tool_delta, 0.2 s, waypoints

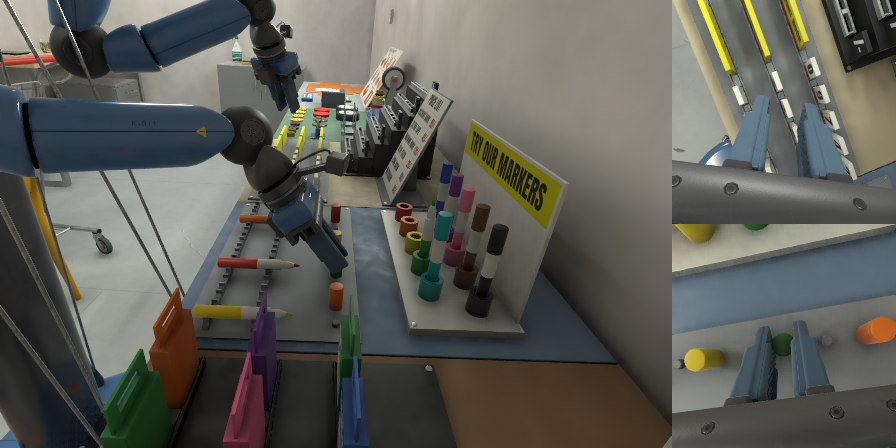R 17 313 484, 58 81 0, 0 0 -100, 18. L -106 172 923, 22 90 38, 86 0 -50, 27. Base. Camera 346, 2 47 88, 100 -5 0

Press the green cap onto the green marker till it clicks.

R512500488499498500482 L501501500500500500500 B500500500
